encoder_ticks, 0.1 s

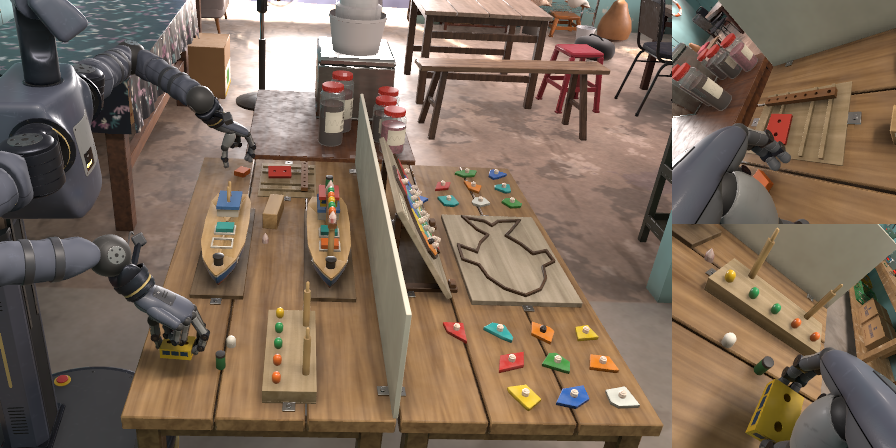R joints 94 113 -114 140 45 -51 51, 337 -410 72, 0 0 -100, 99 -17 0, 52, tips 15 14 124, 24 81 125, 7 81 125, -9 41 58, -21 40 53. L joints 81 81 -92 132 44 -82 92, 442 368 104, 1 -1 -100, -82 -58 0, 60, tips 15 -9 124, 23 -84 125, 6 -84 126, -10 -40 66, -22 -39 59. Torso joints 653. Camera 467 -1463 914, 13 87 -48, 99 -11 6
3113,3335,750,3636,2557,1469,2629,52,15,14,124,24,81,125,7,81,125,-9,41,58,-21,40,53,2969,2970,998,3547,2548,1119,3096,60,15,-9,124,23,-84,125,6,-84,126,-10,-40,66,-22,-39,59,653

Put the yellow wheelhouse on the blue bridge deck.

3112,3251,788,3637,2607,1459,2598,38,16,37,120,23,69,124,6,70,122,-10,41,57,-21,40,52,2941,2997,999,3480,2541,1136,3124,60,15,-9,124,23,-84,125,7,-84,126,-10,-40,66,-22,-40,59,653
